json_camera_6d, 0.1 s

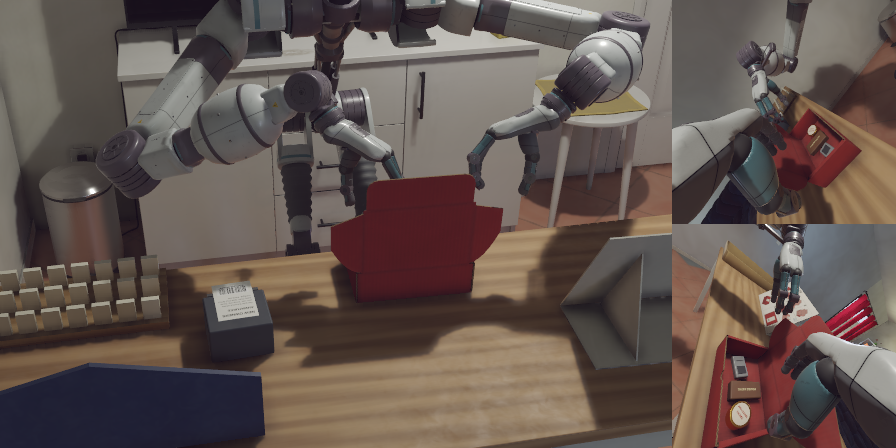R 72 -50 1808, 6 94 32, 90 9 -42, 74, tips 21 11 153, 30 105 155, 6 105 154. L 333 -83 1799, -16 97 17, 98 14 13, 74, tips 21 -11 153, 30 -105 155, 6 -106 154. Base. Camera 1902, 0 -84 -54
{"right": {"position": [0.072, -0.050, 1.808], "rotation": [0.425, -0.317, 0.848, 0.903, 0.087, -0.420], "gripper": 0.074, "thumb": [0.021, 0.011, 0.153], "index": [0.030, 0.105, 0.155], "middle": [0.006, 0.105, 0.154]}, "left": {"position": [0.333, -0.083, 1.799], "rotation": [-0.101, -0.185, 0.978, 0.982, 0.142, 0.129], "gripper": 0.074, "thumb": [0.021, -0.011, 0.153], "index": [0.030, -0.105, 0.155], "middle": [0.006, -0.106, 0.154]}, "base": [0.000, 0.000, 0.000]}

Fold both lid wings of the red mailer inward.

{"right": {"position": [0.066, -0.063, 1.788], "rotation": [0.184, -0.273, 0.944, 0.975, -0.074, -0.211], "gripper": 0.074, "thumb": [0.021, 0.011, 0.153], "index": [0.030, 0.105, 0.155], "middle": [0.006, 0.105, 0.154]}, "left": {"position": [0.309, -0.088, 1.782], "rotation": [0.032, -0.117, 0.993, 0.982, 0.188, -0.009], "gripper": 0.074, "thumb": [0.021, -0.011, 0.153], "index": [0.030, -0.105, 0.155], "middle": [0.006, -0.106, 0.154]}, "base": [0.000, 0.000, 0.000]}
